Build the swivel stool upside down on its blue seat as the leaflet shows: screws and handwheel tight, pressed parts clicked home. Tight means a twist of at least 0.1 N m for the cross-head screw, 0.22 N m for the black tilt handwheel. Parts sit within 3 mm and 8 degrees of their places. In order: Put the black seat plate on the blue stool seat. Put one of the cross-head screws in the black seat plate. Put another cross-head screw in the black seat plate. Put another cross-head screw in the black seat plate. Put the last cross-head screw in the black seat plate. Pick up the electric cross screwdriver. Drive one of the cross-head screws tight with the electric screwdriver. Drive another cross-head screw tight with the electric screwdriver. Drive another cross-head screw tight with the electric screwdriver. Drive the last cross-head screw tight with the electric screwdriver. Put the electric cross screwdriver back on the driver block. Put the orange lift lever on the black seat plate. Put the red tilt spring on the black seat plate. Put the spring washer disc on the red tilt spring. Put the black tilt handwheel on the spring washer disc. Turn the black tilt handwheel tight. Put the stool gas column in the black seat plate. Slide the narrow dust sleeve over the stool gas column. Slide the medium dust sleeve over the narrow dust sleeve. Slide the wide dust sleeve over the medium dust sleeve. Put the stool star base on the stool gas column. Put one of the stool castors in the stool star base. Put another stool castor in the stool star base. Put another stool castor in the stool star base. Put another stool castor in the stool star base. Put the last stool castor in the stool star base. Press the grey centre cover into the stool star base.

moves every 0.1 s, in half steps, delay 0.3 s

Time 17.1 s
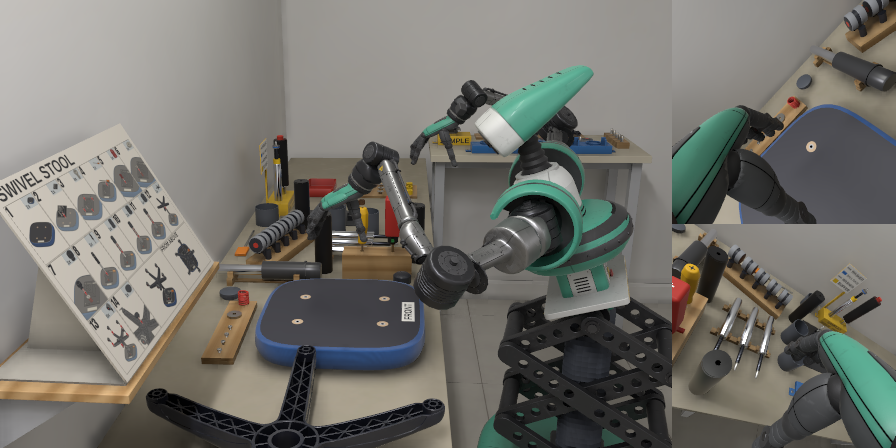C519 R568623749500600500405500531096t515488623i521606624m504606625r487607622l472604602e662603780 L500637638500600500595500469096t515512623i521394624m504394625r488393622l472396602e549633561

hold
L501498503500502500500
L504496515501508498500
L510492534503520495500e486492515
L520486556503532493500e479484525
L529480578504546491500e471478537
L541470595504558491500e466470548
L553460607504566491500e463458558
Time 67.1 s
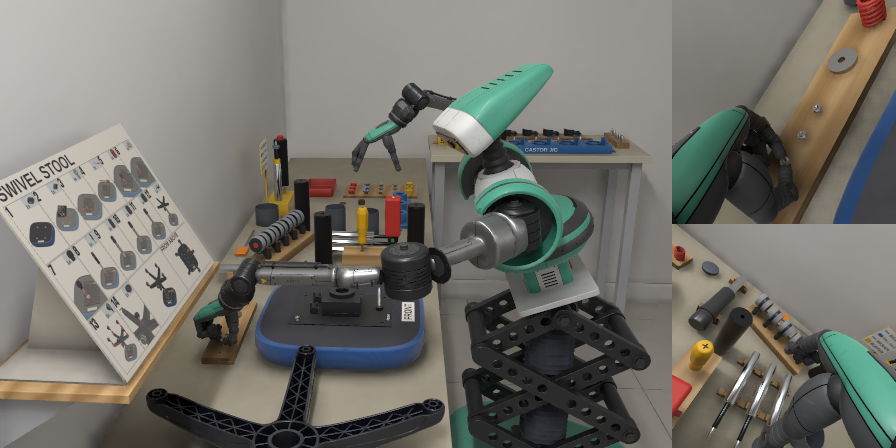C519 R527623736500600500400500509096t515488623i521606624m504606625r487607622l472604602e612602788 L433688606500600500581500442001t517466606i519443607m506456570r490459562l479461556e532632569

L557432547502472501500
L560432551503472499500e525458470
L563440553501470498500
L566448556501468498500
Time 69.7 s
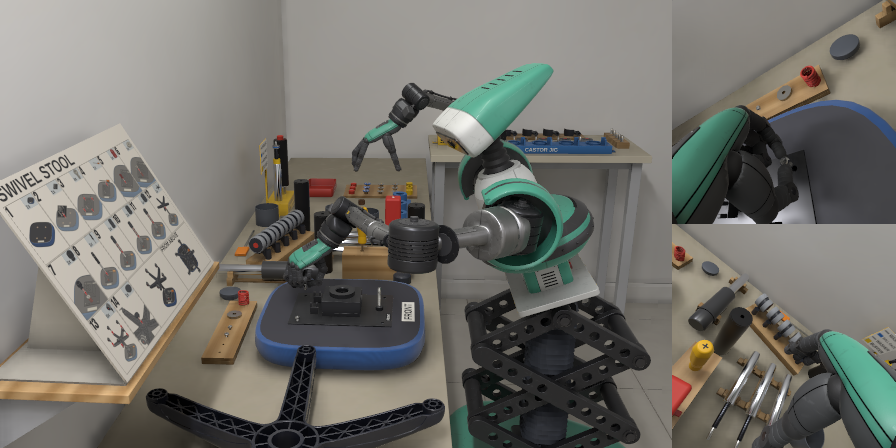C519 R527623736500600500400500509096t515488623i521606624m504606625r487607622l472604602e612602788 L479673642498600501599502516001t517466606i519443607m506456570r490459562l479461556e535618565

hold
hold
hold
L501502503
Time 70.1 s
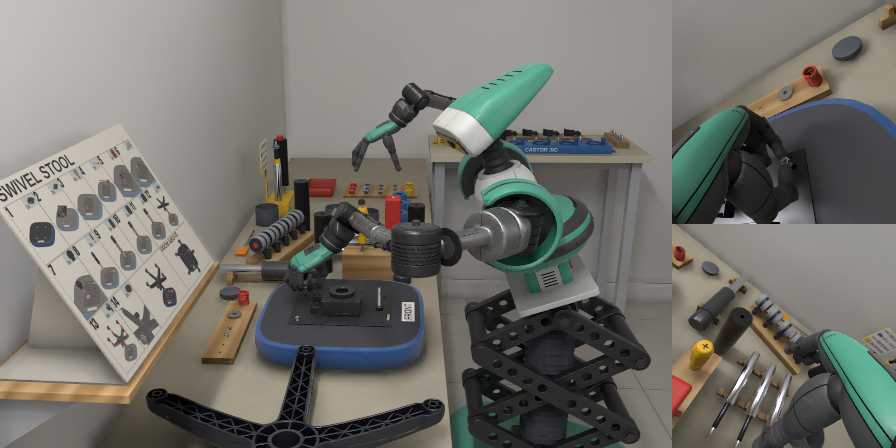C519 R527623736500600500400500509096t515488623i521606624m504606625r487607622l472604602e612602788 L478675641494600503599505516001t517466606i519443607m506456570r490459562l479460556e536619564

L501504503
L500506500
L500508500
L501510498
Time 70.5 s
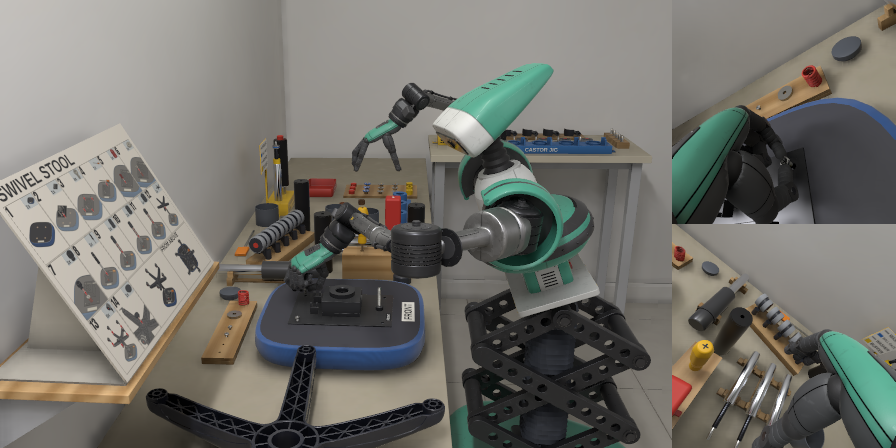C519 R527623736500600500400500509096t515488623i521606624m504606625r487607622l472604602e612602788 L479675642494600503599506516001t517466606i519444607m506456570r490459562l478460556e536620563

L500510500
hold
hold
hold
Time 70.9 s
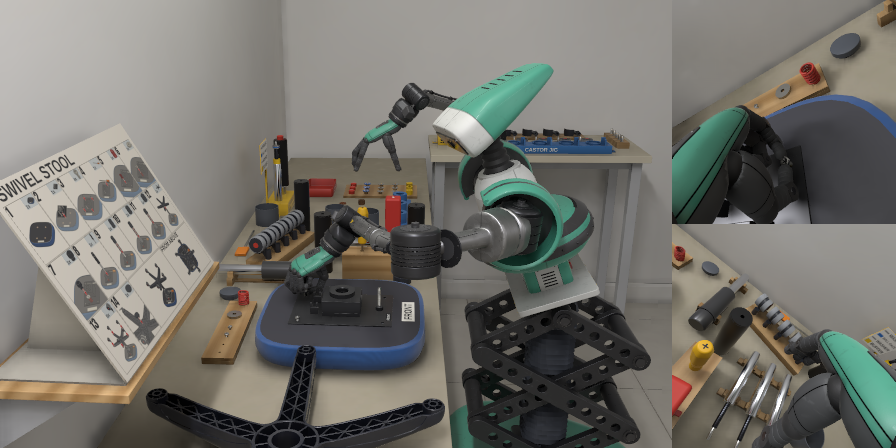C519 R527623736500600500400500509096t515488623i521606624m504606625r487607622l472604602e612602788 L478677642494600503599506516001t517466606i519444607m506456570r490459562l478460556e536620564

L503500499
L501504498
L500506500
L500496500
hold
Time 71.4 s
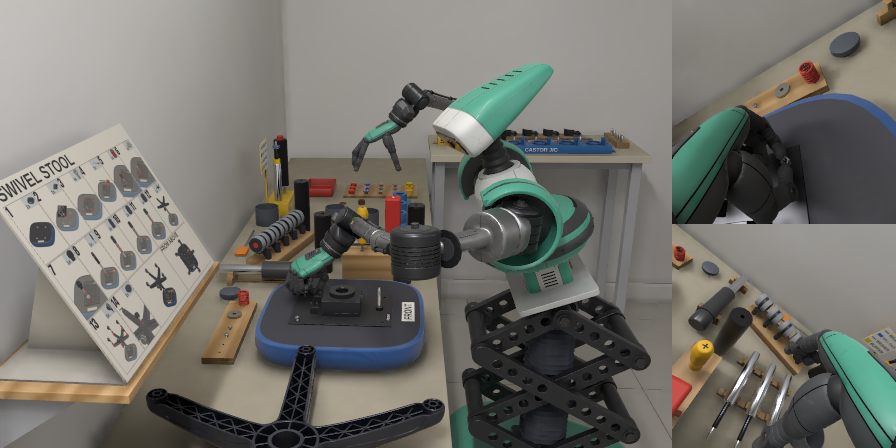C519 R527623736500600500400500509096t515488623i521606624m504606625r487607622l472604602e612602788 L479678642494600503599506516001t517466606i519443607m506456570r490459562l478460556e536621564

hold
hold
hold
hold
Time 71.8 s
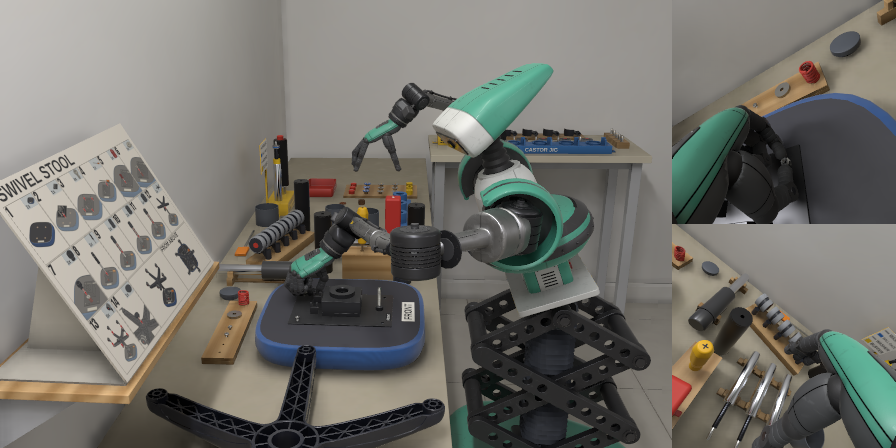C519 R527623736500600500400500509096t515488623i521606624m504606625r487607622l472604602e612602788 L478678642494600503599505516001t517466606i519443607m506456570r490459562l478460556e536621564

L502494501
L502488501i500501500
L500474500t500501500i500499500
L496462498500498500500t500502500i500498500
L479456488500492500500t500506500i499493500m500500501r500500501l500500501
L459464474499486497500t500506501i499492500m500500502r500500502l500501502
L433478459500478496500r500501503l501501503
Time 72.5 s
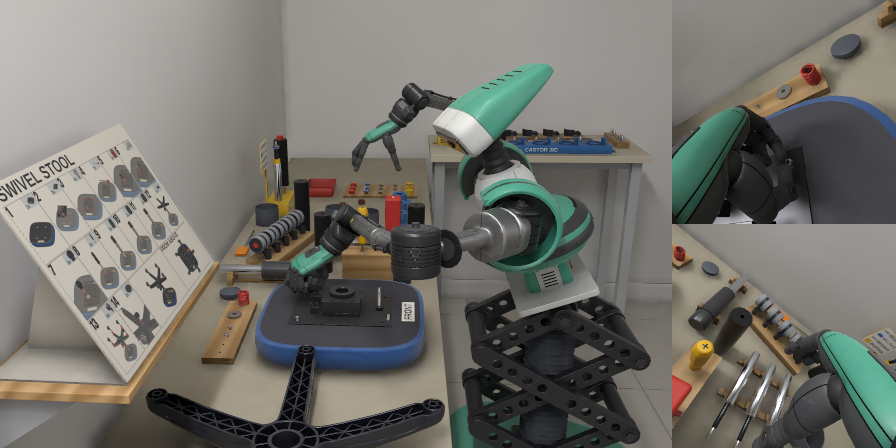C519 R527623736500600500400500509096t515488623i521606624m504606625r487607622l472604602e612602788 L479675642494600503599505516000t517465606i519444607m506456570r490459562l478460556e536620563

L414492448500472496500m500500502r500501503e486494520
L409500441497468496500m500500503r500500502l500500502e483492525
L407500440497468496500r500500502l500500501
L407500440499466497500r500500501
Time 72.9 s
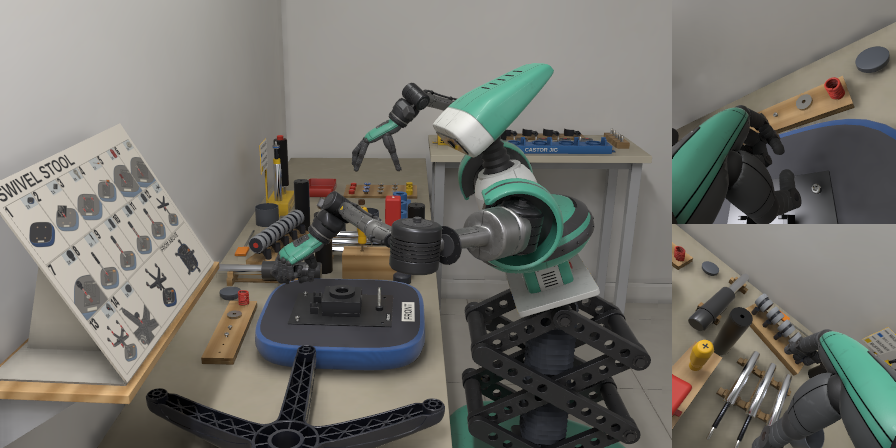C519 R527623736500600500400500509096t515488623i521606624m504606625r487607622l472604602e612602788 L470668637495600502596504526010t517472607i518436607m506456571r490459563l478461558e535618565

L409504441498466499500
L415520446498470499500
L427540454498474499500
L457560470498484499500e482524538
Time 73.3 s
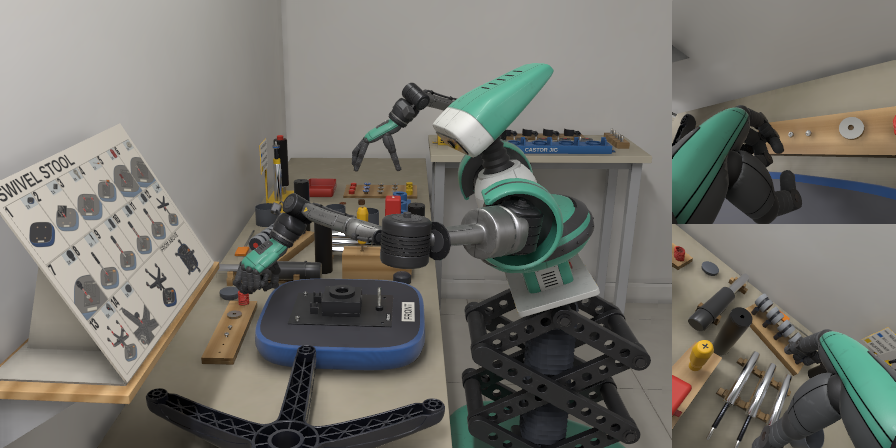C519 R527623736500600501400500509096t515488623i521606624m504606625r487607622l472604602e612602788 L450668624499600501588500548011t517472607i518435607m506457574r490460566l479461559e531618571

L484572488e488526521
L497564496
L500544500499500502500
L500520500
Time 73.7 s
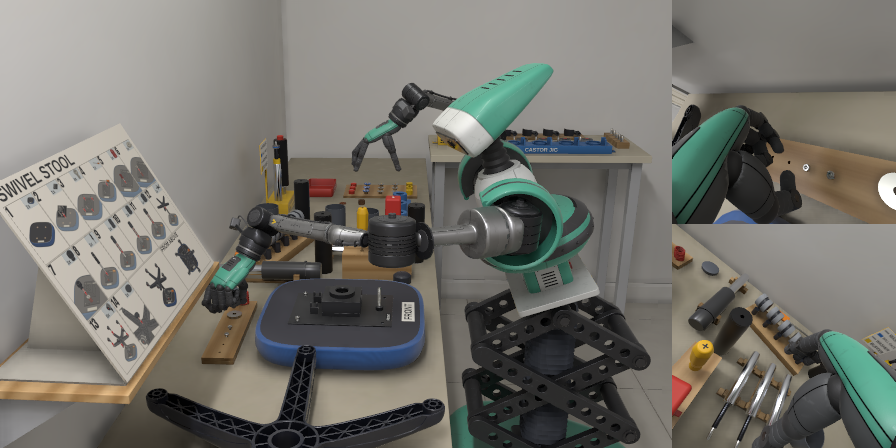C519 R527623736500600501400500509096t515488623i521606624m504606625r487607622l472604602e612602788 L435675615501600501577499563011t517472607i518435607m506457574r490460566l479461559e526622581

hold
hold
hold
hold
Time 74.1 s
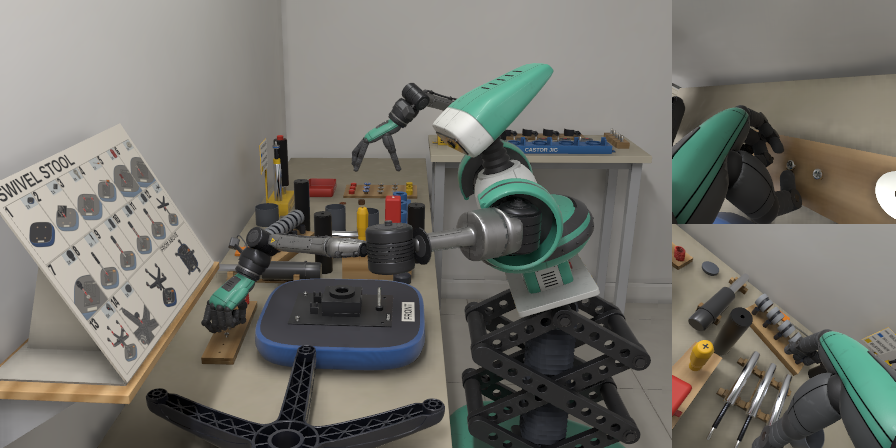C519 R527623736500600500400500509096t515488623i521606624m504606625r487607622l472604602e612602788 L435685614500600500577500564011t517472607i518435607m506457574r490460566l479461559e525626583

L501502498t500498499i500501500
L501506498m500500498r500500498l500500499
L500508496t500499499m499500500r500501500l501500500
L500508496t500498500i500501500m500500499r500500499l500500499
L500508496m500500498r500500498l500500498
L499508497t500499500m500500501r500500501l500500501
